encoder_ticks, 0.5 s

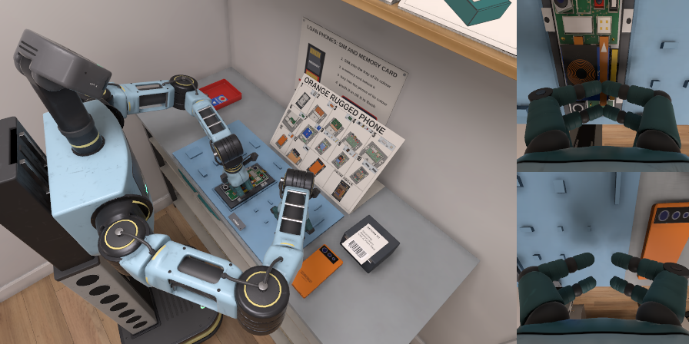R joints 93 54 -100 106 -91 82 -50, 466 -226 74, 0 0 -100, 20 -98 0, 18, tips 19 -17 109, 19 17 109, -19 17 109, -19 -17 109. L joints 74 17 -88 106 -113 93 10, 395 -8 40, 12 2 -99, 21 -98 0, 0, tips 19 5 109, 19 -8 109, -19 -6 108, -19 7 108. Torso joints 646. Base. Camera 175 -588 900, 28 56 -78, 90 -44 1
3104,2667,909,3251,1017,2980,1476,18,19,-17,109,19,17,109,-19,17,109,-19,-17,109,2886,2247,1047,3257,764,3101,2161,0,19,5,109,19,-8,109,-19,-6,108,-19,7,108,646,0,0,2048

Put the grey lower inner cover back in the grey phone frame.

3112,2677,888,3423,949,2938,2034,25,19,-21,109,19,20,109,-19,21,109,-19,-21,109,2897,2435,1089,3397,828,3117,2107,0,19,4,108,19,-7,108,-19,-5,107,-19,6,107,646,0,0,2048
